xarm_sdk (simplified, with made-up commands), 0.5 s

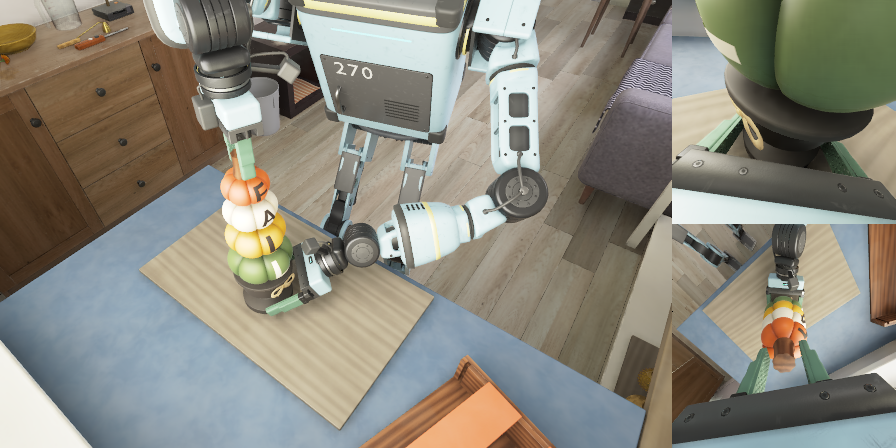R 577 -61 356, 1 0 -100, 63 78 0, 41. L 574 -57 28, 51 -75 -42, -83 -55 -1, 100. Base. Camera 999 264 759, -64 -26 -73, -37 93 -1
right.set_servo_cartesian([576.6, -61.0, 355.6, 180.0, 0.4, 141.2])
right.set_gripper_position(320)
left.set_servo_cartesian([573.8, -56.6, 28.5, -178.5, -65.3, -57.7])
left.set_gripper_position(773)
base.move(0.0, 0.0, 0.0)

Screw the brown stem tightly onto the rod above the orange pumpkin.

right.set_servo_cartesian([577.1, -61.0, 355.9, 180.6, 0.6, 205.2])
left.set_servo_cartesian([574.0, -56.8, 28.3, -178.7, -65.3, -57.5])
left.set_gripper_position(696)
